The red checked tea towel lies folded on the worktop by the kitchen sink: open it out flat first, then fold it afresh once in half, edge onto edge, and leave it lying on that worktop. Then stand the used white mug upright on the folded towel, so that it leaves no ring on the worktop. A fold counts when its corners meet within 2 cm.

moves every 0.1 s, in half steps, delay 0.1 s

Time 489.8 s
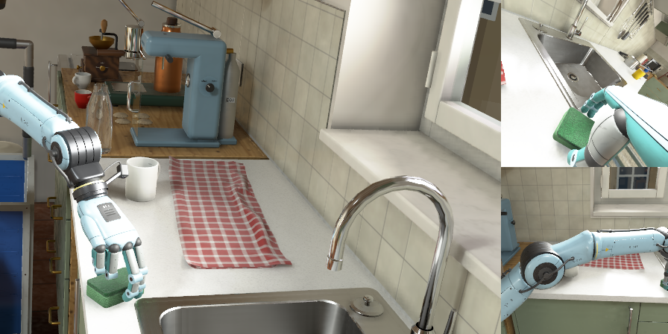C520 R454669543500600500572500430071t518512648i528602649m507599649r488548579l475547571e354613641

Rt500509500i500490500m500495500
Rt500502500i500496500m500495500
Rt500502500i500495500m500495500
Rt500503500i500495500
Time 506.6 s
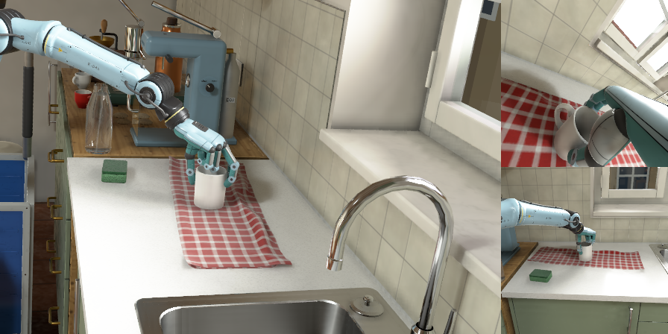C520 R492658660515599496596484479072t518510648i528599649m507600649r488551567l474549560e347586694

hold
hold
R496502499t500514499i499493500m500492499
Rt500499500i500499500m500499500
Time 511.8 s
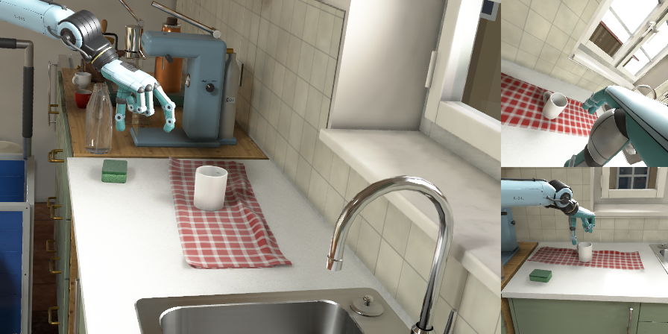C520 R450623648518598496596481479102t518495648i529615649m507615649r489548579l474547571e309574702

hold
hold
hold
hold
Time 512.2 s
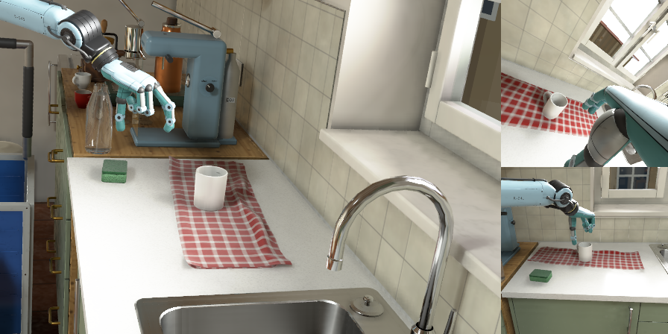C520 R450623648518598496596481479102t518495648i529615649m507615649r489548579l474547571e309574702

done
